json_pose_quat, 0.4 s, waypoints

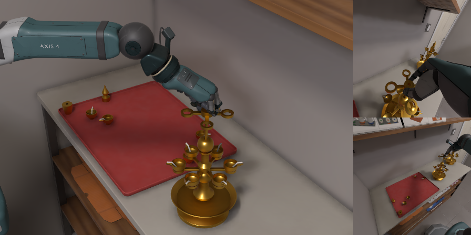R 568 -356 310, 41 16 -90, 37 -93 0, 11, tips 15 28 124, 15 63 125, 7 45 63. Base. Camera -29 -1129 930, 46 70 -55, 83 -55 0
{"arm": {"position": [0.568, -0.356, 0.310], "rotation": [0.041, -0.957, -0.184, -0.222], "gripper": 0.011, "thumb": [0.015, 0.028, 0.124], "index": [0.015, 0.063, 0.125], "middle": [0.007, 0.045, 0.063]}, "base": [0.000, 0.000, 0.000]}

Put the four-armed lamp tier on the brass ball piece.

{"arm": {"position": [0.566, -0.357, 0.302], "rotation": [0.038, -0.958, -0.204, -0.200], "gripper": 0.000, "thumb": [0.016, 0.043, 0.120], "index": [0.017, 0.049, 0.121]}}
